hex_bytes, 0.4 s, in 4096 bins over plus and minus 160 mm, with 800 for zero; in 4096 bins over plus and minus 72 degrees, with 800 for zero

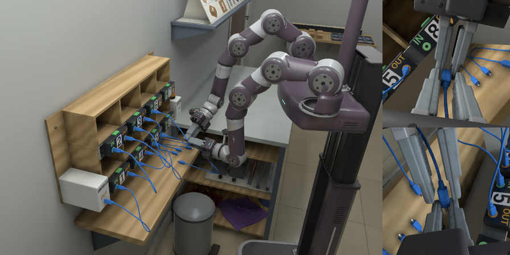R 10 788 1321, -56 58 -59, -40 -81 -42, 12. L 32 790 1295, -80 8 60, 40 81 42, 22. Base. Camera 902, 2 48 88, 100 -3 0

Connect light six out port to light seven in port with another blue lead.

7FE80680A800800800B46800800800800800800FFF800800800
